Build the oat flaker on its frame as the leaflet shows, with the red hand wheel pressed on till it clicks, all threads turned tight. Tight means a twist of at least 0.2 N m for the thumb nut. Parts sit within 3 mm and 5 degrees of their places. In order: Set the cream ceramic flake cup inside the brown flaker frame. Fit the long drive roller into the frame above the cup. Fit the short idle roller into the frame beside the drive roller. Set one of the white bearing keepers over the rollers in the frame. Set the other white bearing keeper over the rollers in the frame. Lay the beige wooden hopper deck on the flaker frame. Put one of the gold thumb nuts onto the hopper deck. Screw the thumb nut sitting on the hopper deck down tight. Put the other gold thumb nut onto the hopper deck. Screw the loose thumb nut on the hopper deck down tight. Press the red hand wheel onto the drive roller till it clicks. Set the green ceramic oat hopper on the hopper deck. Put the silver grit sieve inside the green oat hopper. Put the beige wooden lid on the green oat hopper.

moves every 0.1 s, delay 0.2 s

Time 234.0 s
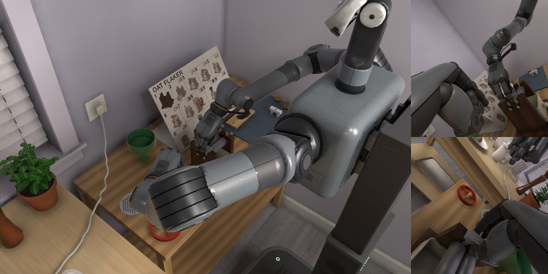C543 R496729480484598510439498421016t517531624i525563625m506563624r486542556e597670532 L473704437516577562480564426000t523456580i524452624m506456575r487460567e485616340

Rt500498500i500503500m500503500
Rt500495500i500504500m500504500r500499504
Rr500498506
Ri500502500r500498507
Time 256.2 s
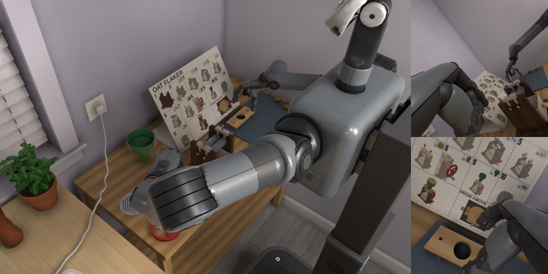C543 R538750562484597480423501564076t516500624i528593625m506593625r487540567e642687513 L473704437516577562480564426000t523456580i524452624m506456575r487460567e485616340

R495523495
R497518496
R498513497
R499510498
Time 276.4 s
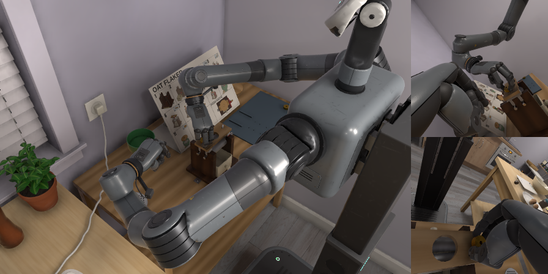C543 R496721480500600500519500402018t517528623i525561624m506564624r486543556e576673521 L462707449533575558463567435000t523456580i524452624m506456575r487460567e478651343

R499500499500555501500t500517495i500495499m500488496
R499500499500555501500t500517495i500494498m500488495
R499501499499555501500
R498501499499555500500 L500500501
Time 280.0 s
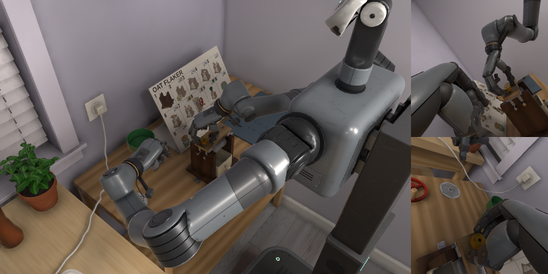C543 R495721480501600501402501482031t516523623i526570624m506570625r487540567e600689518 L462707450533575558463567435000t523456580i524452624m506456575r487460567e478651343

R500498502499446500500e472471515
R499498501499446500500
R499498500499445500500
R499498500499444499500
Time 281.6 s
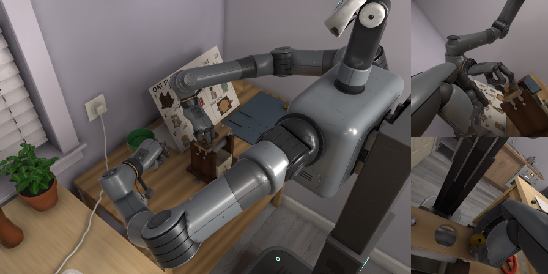C543 R495721481501600500541500409017t516531622i525565624m506564624r487540563e569666521 L462707449533574558463567435000t523456580i524452624m506456575r487460567e478651343

R501500498500555500500t505528488i499486496m500485494r500500497
R501500498500555501500t504523491i499489497m500488495e546517510
R501500499500555501500t503519493i499491497m500490496r500501498
R501500498499554501500t502516495i499492498m500492497r500501498
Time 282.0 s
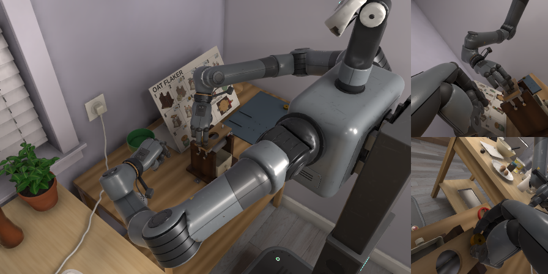C543 R495721481501600501460501408017t516531622i525565624m506565624r487541559e589672528 L462707450533575558463567435000t523456580i524452624m506456575r487460567e478651343

R500501498500554501500t502515496e524529486
R500501498500555500500t502517494m500490496r500501499
R500500498500555500500t503521493i499490497m500489496
R499501499501555500500t503523491i499489496m500488495
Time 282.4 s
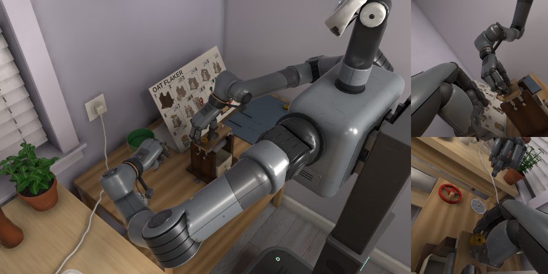C543 R495721480501600500406501466018t516530623i525565624m506565624r487541557e600684523 L462707450533575558463567435000t523456580i524452624m506456575r487460567e478651343

R498501499501556500500t504526489i499487495m500486494r500501500
R498500499501555500500t504528489i499487496m500486494
R498500500501555500500t504529488i499486496m500486494e467517458
R499500500501543500500t504530487i499486495m500485493e471506471
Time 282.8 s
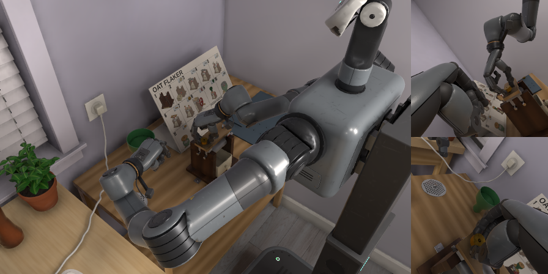C543 R495721480501600499411501546017t516530623i525565624m506564624r486543557e593697507 L462707450533575558463567435000t523456580i524452624m506456575r487460567e478651343

R499500500501522499500t504529488m500486494 L499500500
R500500500501506499500t504527489i499488496m500487494
Rt505525490i499489497m500488495
Rt505523491i499490497m500489495
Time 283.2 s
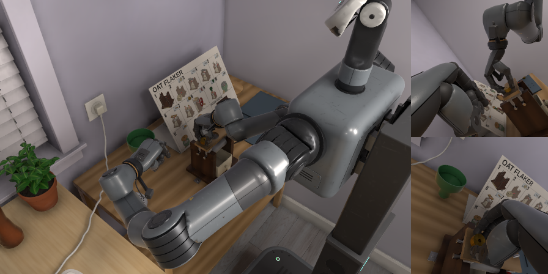C543 R495721480501600499444501583017t515530623i525564624m506564624r486543557e586698499 L462707449533575558463567435000t523456580i524452624m506456575r487460567e478651343

Rt502512497i500495499m500494498
Rt499500500i500499500m500499500
Rt499499500i500500499m500501500
Rt499499500i500501500m500502500
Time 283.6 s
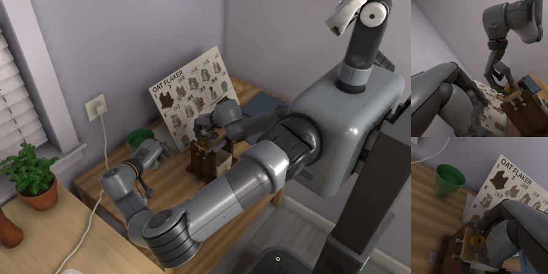C543 R495721480501600500444501583019t517529623i525565624m506565624r486543557e586698499 L462707450533575558463567435000t523456580i524452624m506456575r487460567e478651343

Rt499499500i500502500m500502500
R500500500t499498500i500503500m500503500
Rt500497500i500503500m500503500
Ri500501500
Rt501497500r500498504
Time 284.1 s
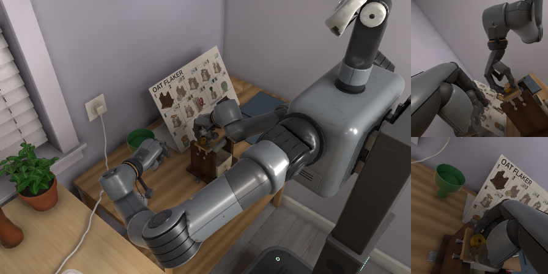C543 R495721480501600500444501583026t515526623i526569624m506569624r486543557e586698499 L462707450533575558463567435000t523456580i524452624m506456575r487460567e478651343

Ri500501500m500501500r500499505
Rr500499505
Rr500499505
R501500500500488500500r500499505
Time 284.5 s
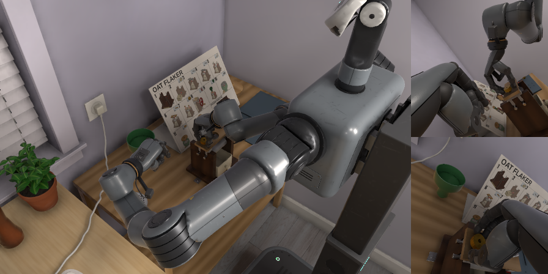C543 R495721480501600500444501583030t516524623i526569624m506570624r487542561e586698499 L462707450533575558463567435000t523456580i524452624m506456575r487460567e478651343

R501500501500466500500
R502500501500451500500e529484542 L501500501
R502500501500446500500
R502500501500445500500
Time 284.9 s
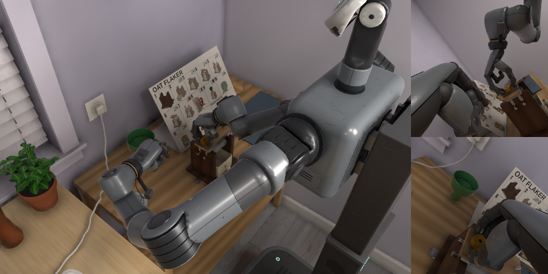C543 R495721480501600500414501552030t516523623i526570624m506570624r487541566e593695509 L462707449533574558463567435000t523456580i524452624m506456575r487460567e478651343

R500499501499444500500
R500499500499444500500
R500498501499445500500 L499500499
R500499502499446500500
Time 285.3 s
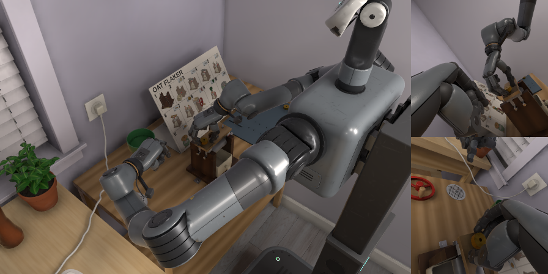C543 R495722480502600501404502472030t516523623i526570624m506570624r487541566e599682525 L462707450533575558463567435000t523456580i524452624m506456575r487460567e478651343

R499499502499445500500
R499498501498445500500
R498498499498445500500
R498498499499445499500
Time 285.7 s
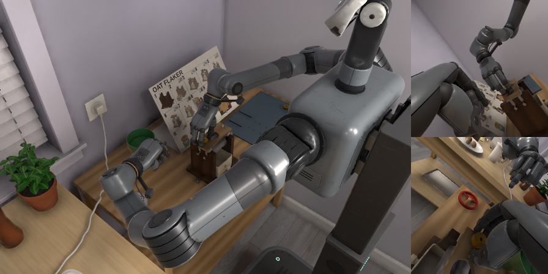C543 R495721481500600501455501411030t516523623i526570624m506570624r487541566e588668530 L462707450533575558463567435000t523456580i524452624m506456575r487460567e478651343

R499498500500445499500
R499499500500444499500t500504500i500497500m500496500
R499500499500444499500
R500499499500457499500i500497500m500496500
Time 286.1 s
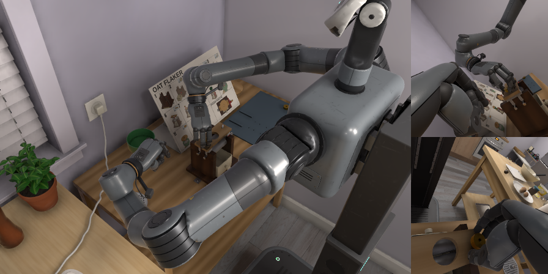C543 R495721481500600500535500406029t516524623i526569624m506569624r487541566e568663521 L462707450533575558463567435000t523456580i524452624m506456575r487460567e478651343

R501499500500479499500t500503500i500497500m500496500 L501500500
R501499501i500497500
Rt500499500i500501500m500501500
R501500501500513500500t502518495i499492498m500492497r500500499
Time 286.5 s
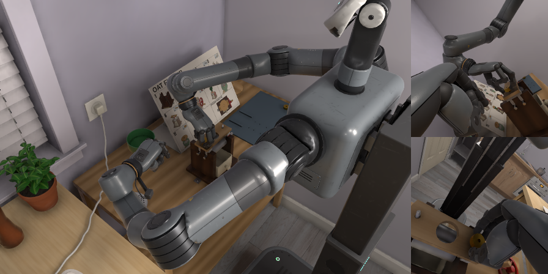C543 R495721480501600499568499427022t516528623i525566624m506565625r487541566e559661514 L462707449533574558463567435000t523456580i524452624m506456575r487460567e478651343

R501501500501534500500t505536484i499483494m500482491r500500497
R501501500500549500500t506542478i498478492m500478489e539511528
R502500500500555501500t507543476i498478491m500478488r500500497
R502500499500555501500t506540478i498479491m500479489r500500497
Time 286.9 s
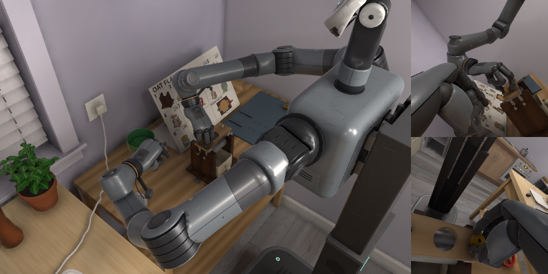C543 R495721481501600500531500405017t516531622i525565624m506564624r487541564e569664521 L462708450533574558463567435000t523456580i524452624m506456575r487460567e478651343

R501500499500554500500t507536482i498481493m500480491
R500500499500554500500t506531486i499485495m500484493r500500497
R500501499500553501500t505526489i499488496m500487494
R500501499500552501500t504519493i499491497m500490496r500501497
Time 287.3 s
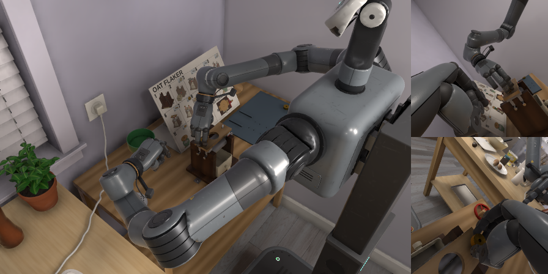C543 R495721480501600501451501413017t516531622i525565624m506564624r487541561e588668530 L462707450533574558463567435000t523456580i524452624m506456575r487460567e478651343

R500500499499552501500t503514495i499493498m500492497
R500501498500553501500t503513496r500501498 L499500500
R499501498500554500500t502516495i499491498m500490497r500501498
R499501499500555500500t503525491i499488496m500487495r500501499
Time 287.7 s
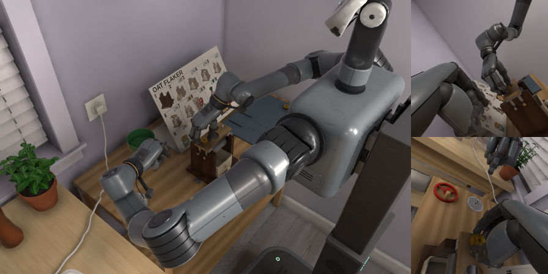C543 R495721480501600500404501472018t517530622i525565624m506565624r487542558e599678527 L462707450533575558463567435000t523456580i524452624m506456575r487460567e478651343

R499501499501555500500t504530488i499486495m500485493
R499501500501555499500t505531488i499484495m500483493
R498501500501555499500t505530488
R499500500501547499500i499485495m500484493
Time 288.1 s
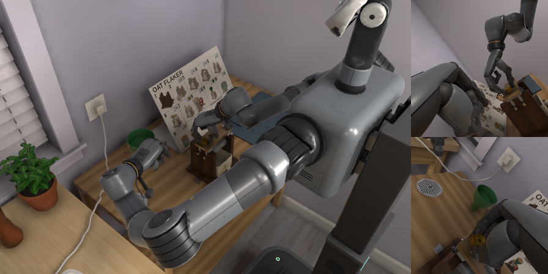C543 R495721480501600499414501551017t516531623i525564624m506564624r486543557e593693512 L462707450533575558463567435000t523456580i524452624m506456575r487460567e478651343

R500500500501526499500t504527490i499488496m500486495
Rt504523492i499490497m500489495
R500500500501501499500t504519494i499492497m500490496
Rt503516496i499493498m500492497
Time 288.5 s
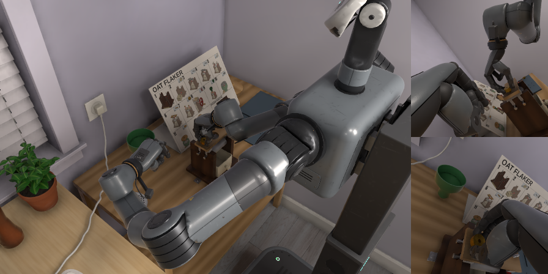C543 R495721480501600499444501583017t516530623i525564624m506564624r486543557e585697502 L462707449533575558463567435000t523456580i524452624m506456575r487460567e478651343

Rt502509498i500496499m500495498
Rt500502500i500499500m500499500
Rt499500500i500501500m500501500
Rt500499500i500501500m500501500
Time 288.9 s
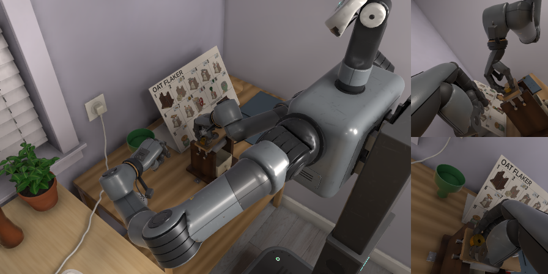C543 R495721480501600500444501583021t516528624i525565624m506565625r486543557e585697501 L462707450533575558463567435000t523456580i524452624m506456575r487460567e478651343

Rt500499499i500502500m500502500
Rt500498499i500502500m500502500
Rt500495500i500505500m500505500r500499503
Ri500504500r500498506
Rt501497501r500498507
Rr500499506
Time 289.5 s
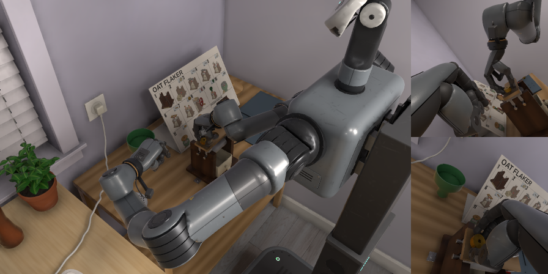C543 R494721480501600500444501583028t516524623i526569624m506569625r487542558e585697501 L462707450533575558463567435000t523456580i524452624m506456575r487460567e478651343

Rr500500504
hold
R501500500500492500500e506496510
R501501501500471500500r500500501
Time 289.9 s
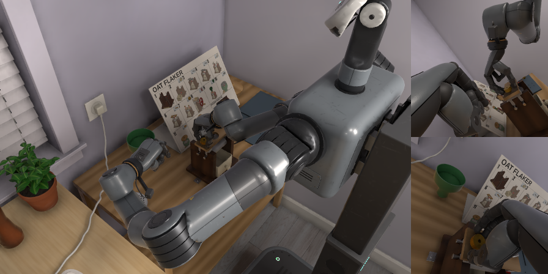C543 R495721480501600500444501583032t517522624i526571624m506571625r487540565e585697501 L462707450533575558463567435000t523456580i524452624m506456575r487460567e478651343

R501501501499453500500
R502499501499446500500e530477541
R502498501499445501500
R501499500499444501500
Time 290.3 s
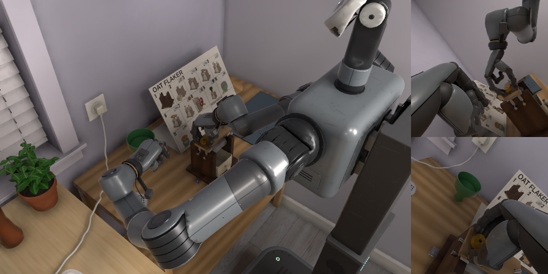C543 R495722480502600500412502547032t517522624i526571624m506571625r487541567e595690515 L462707449533575558463567435000t523456580i524452624m506456575r487460567e478651343

R500499500499445500500
R499498500499446500500
R499499501499447500500
R499499502499448500500
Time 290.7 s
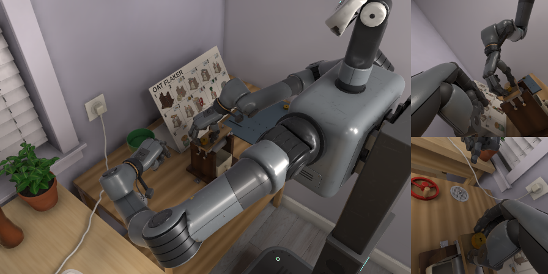C543 R496722480502600501406502467032t517522624i526571624m506571625r487541567e598675529 L462707450533575558463567435000t523456580i524452624m506456575r487460567e478651343

R499498502499448500500
R499497500499446500500
R499497499499445500500
R499498499499445500500
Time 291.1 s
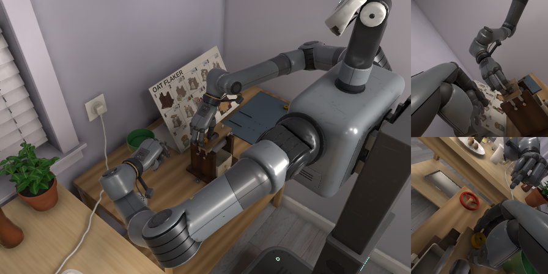C543 R495722481501600501457501410032t517522624i526571624m506571625r487541567e585664530 L462707450533575558463567435000t523456580i524452624m506456575r487460567e478651343

R499499499499444499500t500504500i500498500m500496500
R499499499500444499500t500506500i500496500m500494500
R499499499500450499500
R499499499500470499500t500504500i500496501m500496500
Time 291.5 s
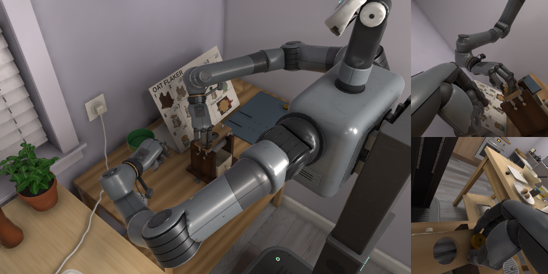C543 R495721481500600499537500407029t517524624i526570624m506569625r487541567e565661520 L462707450533575558463567435000t523456580i524452624m506456575r487460567e478651343

R500499500t500500499i500498500m500499499
Rt502518494i499492497m500491496r500500499
R501500501500505500500t504533486i499485494m500484492r500500497
R501500501500525500500t505537484i499483494m500482492
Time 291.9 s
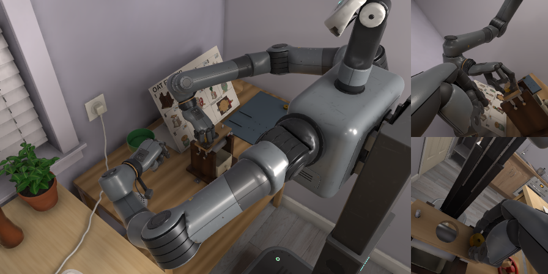C543 R494721480501600499568499427022t517528623i525566625m506565625r487541567e559659515 L462707449533575558463567435000t523456580i524452624m506456575r487460567e478651343

R502499500501545500500t505538481i499482493m500480491r500500497e535508528
R502499500500554500500t506538481i498481493r500500497
R502500500499555501500t505535483i499483494m500482491r500500497
R501500499500555501500t505530487i499485495m500484493r500500497
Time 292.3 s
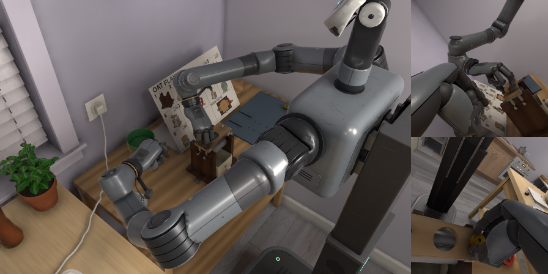C543 R495721481501600500529500404017t516531623i525565624m506564624r487541563e571663524 L462707450533574558463567435000t523456580i524452624m506456575r487460567e478651343

R501500498500554500500t505525490i499488496m500486494r500500497e544503519 L500500499
R501500499500552500500t504521492i499491497m500489495
R500501499500550500500t503516495i499493498m500491497r500501498
R500500498500550501500t503514496m500492497r500501498e527522497
